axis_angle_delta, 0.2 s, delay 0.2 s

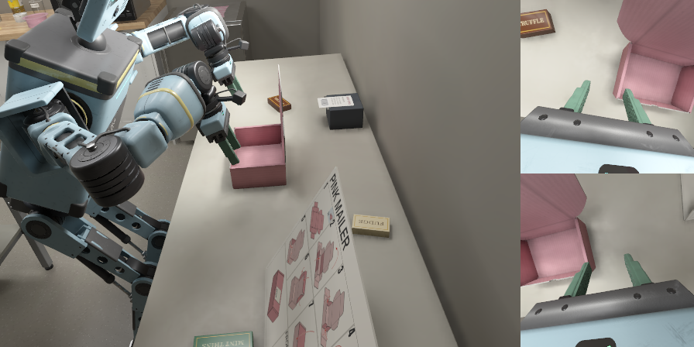R 472 -229 1001, 34 -1 -94, -3 -100 0, 60. L 482 104 999, 35 -1 -94, -2 -100 1, 59. Base. Camera 556 -1103 1537, -2 82 -57, 100 -3 -9

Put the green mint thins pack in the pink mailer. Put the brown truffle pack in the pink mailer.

right position: 0.0 -0.2 -0.1; rotation: 0.99 0.13 -0.03 0.2
left position: 0.0 -0.2 0.0; rotation: 1.00 0.05 -0.05 0.2
base: -0.2 -5.0 0.3
